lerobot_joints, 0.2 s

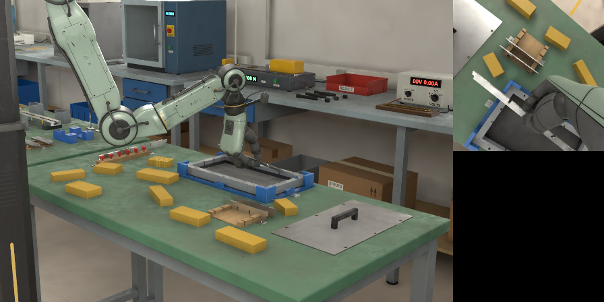R joints 20 14 103 5 -110 151, 591 -158 106, 70 14 -70, -68 -13 -72, 0, tips 19 47 148, 30 65 150, 9 63 149, -13 52 67. Torso joints 751. Base. Camera -472 -1690 624, 51 82 -26, 85 -53 0
{"j1.pos": 19.7, "j2.pos": 14.2, "j3.pos": 103.3, "j4.pos": 4.7, "j5.pos": -109.8, "j6.pos": 151.2, "grip.pos": 0, "thumb_x.pos": 19.3, "thumb_y.pos": 46.6, "thumb_z.pos": 148.4, "index_x.pos": 29.7, "index_y.pos": 65.1, "index_z.pos": 149.5, "middle_x.pos": 8.6, "middle_y.pos": 63.3, "middle_z.pos": 149.2, "ring_x.pos": -13.3, "ring_y.pos": 51.6, "ring_z.pos": 67.2, "t1.pos": 750.7, "forward.pos": 0.0, "left.pos": 0.0, "turn_left.pos": 0.0}

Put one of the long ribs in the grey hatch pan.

{"j1.pos": 19.9, "j2.pos": 15.0, "j3.pos": 102.2, "j4.pos": 5.0, "j5.pos": -110.2, "j6.pos": 147.2, "grip.pos": 0, "thumb_x.pos": 19.3, "thumb_y.pos": 62.8, "thumb_z.pos": 142.3, "index_x.pos": 28.8, "index_y.pos": 57.4, "index_z.pos": 146.5, "middle_x.pos": 7.3, "middle_y.pos": 53.5, "middle_z.pos": 143.7, "ring_x.pos": -13.2, "ring_y.pos": 51.6, "ring_z.pos": 67.1, "t1.pos": 750.8, "forward.pos": 0.0, "left.pos": 0.0, "turn_left.pos": 0.0}
